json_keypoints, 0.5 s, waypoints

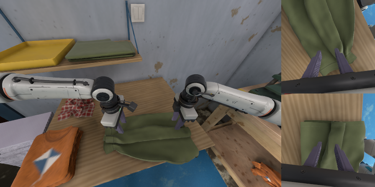R 394 -223 914, 0 0 -100, -100 7 0, 42. L 393 60 935, 5 -8 -100, -97 23 -7, 43. Base. Head -6 43. Camera 152 -8 1376, 73 -7 -68, -10 -100 0
{"right": {"points": [393.8, -223.4, 1034.3, 424.6, -225.0, 914.4, 363.2, -220.9, 914.3]}, "left": {"points": [386.7, 69.8, 1054.2, 362.9, 67.5, 932.5, 423.6, 52.9, 937.0]}, "base": [0.0, 0.0, 0.000], "head": [-0.099, 0.750]}

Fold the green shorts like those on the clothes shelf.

{"right": {"points": [390.3, -234.2, 1010.7, 421.1, -235.8, 890.7, 359.6, -231.8, 890.7]}, "left": {"points": [403.0, 20.6, 1015.0, 372.1, 15.9, 894.9, 434.3, 22.8, 895.0]}}
